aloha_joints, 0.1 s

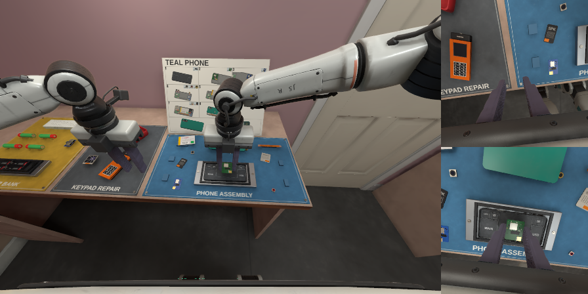R joints 109 11 -117 93 -72 68 -103, 439 -22 51, 0 -1 -100, -5 -100 1, 35. L joints 86 60 -80 116 91 -97 54, 403 262 96, 0 1 -100, -5 -100 -1, 36. Torso joints 347. Base. Head 0 48. Camera 149 0 472, 67 0 -74, 0 -100 0
[1.496, 1.039, -1.395, 2.033, 1.585, -1.694, 0.942, 0.28, 1.899, 0.197, -2.034, 1.631, -1.249, 1.181, -1.797, 0.27, 0.347, 0.000, 0.000, 0.000, 0.001, 0.838]

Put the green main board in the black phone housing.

[1.496, 1.039, -1.394, 2.032, 1.586, -1.693, 0.942, 0.28, 1.870, 0.082, -2.008, 1.556, -1.242, 1.180, -1.749, 0.23, 0.347, 0.000, 0.000, 0.000, 0.002, 0.838]
